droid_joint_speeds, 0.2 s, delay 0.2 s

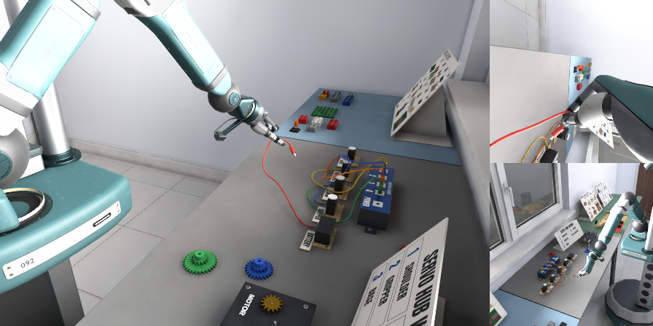R joints -74 33 109 -19 -59, 257 613 87, 63 34 -70, -46 89 1, 0, tips 13 41 126, 17 49 125, 6 45 62. Torso joints 491. Base. Camera 636 -205 452, -46 77 -44, 86 52 1

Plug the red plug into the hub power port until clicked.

[-0.01, 0.05, -0.02, -0.03, 0.00, 1.00, 0.000, 0.000, 0.000, 0.000, 0.000, 0.000, 0.000, 0.000, 0.000, 0.000, 0.000, 0.000, 0.00]
